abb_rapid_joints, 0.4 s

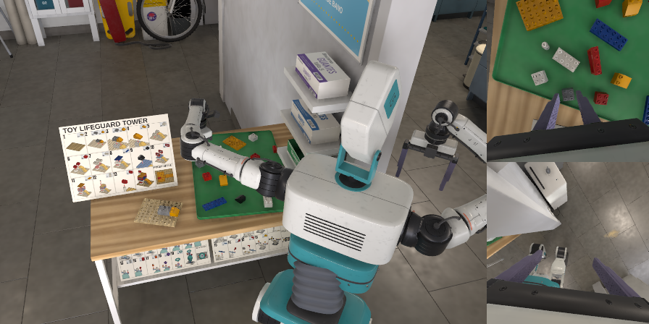R joints 107 42 -65 115 -61 115 -97, 330 -174 303, 0 0 -100, 0 -100 0, 128. L joints 70 86 -75 61 -88 85 -50, 349 695 51, 0 0 -100, -42 -91 0, 42. Torso joints 262. Base. Camera -895 -132 1246, 69 34 -64, 46 -89 2
T_ROB_R: MoveAbsJ [106.8,42.3,-65.3,115.5,-60.8,115.3,-97.4], vmax, fine, tool0;
T_ROB_R: g_MoveTo 128.0;
T_ROB_L: MoveAbsJ [69.7,86.4,-75.4,61.4,-88.5,84.5,-49.9], vmax, fine, tool0;
T_ROB_L: g_MoveTo 42.3;
Set_torso [262.2];
Set_base [0.0,0.0,0.0];

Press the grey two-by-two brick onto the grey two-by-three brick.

T_ROB_L: MoveAbsJ [66.9,85.7,-76.8,60.5,-86.7,80.6,-50.2], vmax, fine, tool0;
Set_base [-0.2,0.0,0.0];
